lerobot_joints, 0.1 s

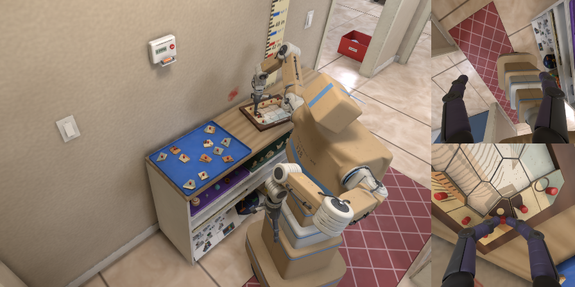R joints 36 127 -91 105 -33 17 17, 46 -668 38, 0 0 -100, 49 87 0, 8, tips 0 -13 146, 0 12 147. L joints 119 25 -98 112 -83 22 -93, 368 163 182, 1 0 -100, 0 -100 0, 126, tips 0 75 146, 0 -74 147. Torso joints 416. Base. Camera 787 724 1286, -23 -67 -70, -95 31 1
{"right_j1.pos": 35.5, "right_j2.pos": 126.9, "right_j3.pos": -90.7, "right_j4.pos": 105.4, "right_j5.pos": -33.5, "right_j6.pos": 16.9, "right_j7.pos": 17.4, "right_grip.pos": 6, "right_thumb_x.pos": 0.0, "right_thumb_y.pos": -12.7, "right_thumb_z.pos": 145.6, "right_index_x.pos": 0.0, "right_index_y.pos": 11.5, "right_index_z.pos": 146.5, "left_j1.pos": 118.6, "left_j2.pos": 24.9, "left_j3.pos": -97.6, "left_j4.pos": 111.6, "left_j5.pos": -83.3, "left_j6.pos": 22.1, "left_j7.pos": -93.4, "left_grip.pos": 100, "left_thumb_x.pos": 0.0, "left_thumb_y.pos": 74.5, "left_thumb_z.pos": 146.0, "left_index_x.pos": 0.0, "left_index_y.pos": -74.0, "left_index_z.pos": 146.6, "t1.pos": 415.9, "forward.pos": 0.0, "left.pos": 0.0, "turn_left.pos": 0.0}

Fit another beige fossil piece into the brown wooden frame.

{"right_j1.pos": 35.3, "right_j2.pos": 127.8, "right_j3.pos": -89.8, "right_j4.pos": 106.0, "right_j5.pos": -34.0, "right_j6.pos": 17.3, "right_j7.pos": 17.5, "right_grip.pos": 11, "right_thumb_x.pos": 0.0, "right_thumb_y.pos": -16.9, "right_thumb_z.pos": 145.6, "right_index_x.pos": 0.0, "right_index_y.pos": 15.5, "right_index_z.pos": 146.5, "left_j1.pos": 118.6, "left_j2.pos": 25.0, "left_j3.pos": -97.6, "left_j4.pos": 111.7, "left_j5.pos": -83.3, "left_j6.pos": 22.1, "left_j7.pos": -93.4, "left_grip.pos": 100, "left_thumb_x.pos": 0.0, "left_thumb_y.pos": 74.5, "left_thumb_z.pos": 146.0, "left_index_x.pos": 0.0, "left_index_y.pos": -74.0, "left_index_z.pos": 146.6, "t1.pos": 415.8, "forward.pos": 0.0, "left.pos": 0.0, "turn_left.pos": 0.0}
